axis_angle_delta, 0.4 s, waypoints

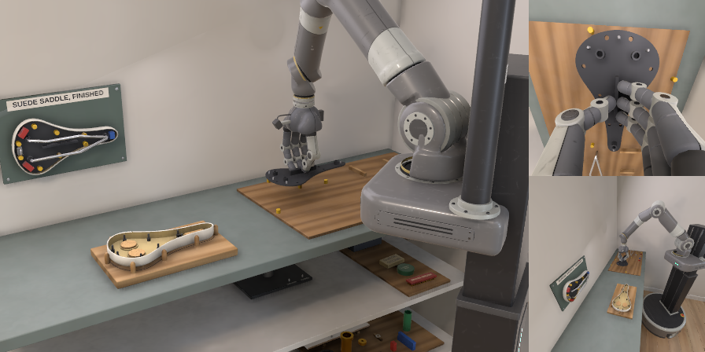R 501 -338 110, 0 0 -100, 85 -52 0, 0, tips 0 -13 175, 30 9 178, 0 10 177, -30 10 178. Base. Camera -241 1350 803, 42 -83 -37, -89 -46 -1

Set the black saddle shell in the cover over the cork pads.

position: 5.5 15.5 0.1; rotation: 0.56 -0.43 -0.71 0.7; gripper: 0.0; thumb: 0.0 2.2 -1.1; index: 0.0 -1.3 -0.6; middle: 0.0 -1.0 -0.5; ring: 0.0 -1.2 -0.5
base: 0.0 0.0 0.0
